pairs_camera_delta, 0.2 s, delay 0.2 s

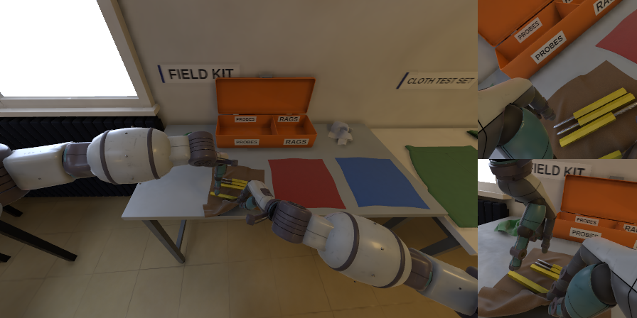R 14 164 656, -44 49 75, -1 -84 55, 0, tips 20 48 154, 31 63 155, 6 63 154. L -74 85 715, -2 80 59, -15 58 -80, 70, tips 22 6 154, 22 -116 157, 8 -54 93. Base. Head 0 45. Camera 1448, 0 -71 -71

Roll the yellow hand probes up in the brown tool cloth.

R: position x=+0 y=+0 z=+0 thumb thumb_x=+3 thumb_y=+18 thumb_z=-6 index index_x=-2 index_y=-13 index_z=-5 middle middle_x=+0 middle_y=-4 middle_z=-2 | L: position x=-5 y=+13 z=-3 rotation rx=+2.2 ry=+1.2 rz=+0.8 grip=-12 thumb thumb_x=+0 thumb_y=-12 thumb_z=+0 index index_x=+0 index_y=+4 index_z=-2 middle middle_x=+0 middle_y=+0 middle_z=+1 | base forward=+0 left=+0 turn_left=+0.0
